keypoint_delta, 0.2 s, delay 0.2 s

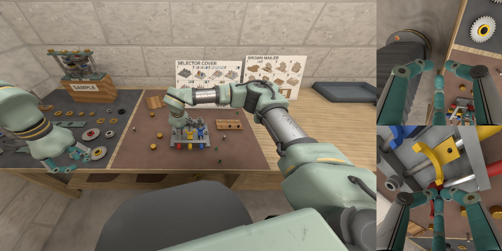R -45 491 447, 0 97 26, -87 13 -48, 7, tips 0 -12 146, 9 5 145, -11 6 146. L -368 385 204, 0 100 0, -67 0 74, 23, tips 0 20 147, 17 -10 146, -17 -10 146. Base. Head -12 46. Camera 1377, 0 72 69, 100 0 0

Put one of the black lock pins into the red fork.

R500502501495502495508500502t500507496i493496496m509494495 L500500501499501500499501500t500500500i500500500m500500500 B500500500
